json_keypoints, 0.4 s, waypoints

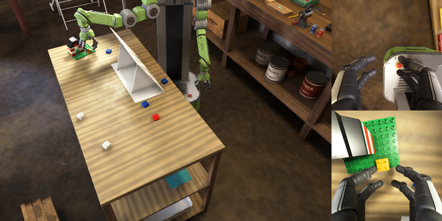R 238 -612 850, -10 -4 -99, -52 85 1, 42, tips 19 -30 146, 18 28 147, -18 18 144, -18 -17 144. L 249 206 443, 0 0 -100, 0 -100 0, 49, tips 18 33 146, 18 -33 146, -18 -33 146, -18 33 146. Base. Camera 1816 -148 1865, -68 2 -73, 5 100 -2
{"right": {"points": [249.9, -606.6, 969.1, 254.4, -638.1, 849.3, 222.0, -585.5, 850.2], "thumb": [18.6, -29.8, 146.3], "index": [18.4, 28.0, 146.8], "middle": [-18.4, 18.0, 143.8], "ring": [-18.4, -16.8, 143.7]}, "left": {"points": [249.3, 205.4, 562.5, 249.1, 170.9, 442.5, 249.1, 240.2, 442.6], "thumb": [18.4, 32.6, 146.4], "index": [18.4, -32.6, 146.3], "middle": [-18.4, -32.6, 146.3], "ring": [-18.4, 32.6, 146.3]}, "base": [0.0, 0.0, 0.000]}

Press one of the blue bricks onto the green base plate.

{"right": {"points": [185.5, -580.6, 977.5, 182.5, -613.2, 857.9, 179.5, -551.1, 857.2], "thumb": [18.6, -29.4, 146.3], "index": [18.4, 29.3, 146.7], "middle": [-18.4, 28.1, 146.3], "ring": [-18.4, -28.0, 146.5]}, "left": {"points": [249.2, 205.6, 562.4, 249.1, 170.7, 442.4, 249.1, 240.5, 442.4], "thumb": [18.4, 32.9, 146.5], "index": [18.4, -33.3, 146.1], "middle": [-18.4, -33.3, 146.1], "ring": [-18.4, 33.3, 146.1]}, "base": [-0.1, 0.2, 0.000]}
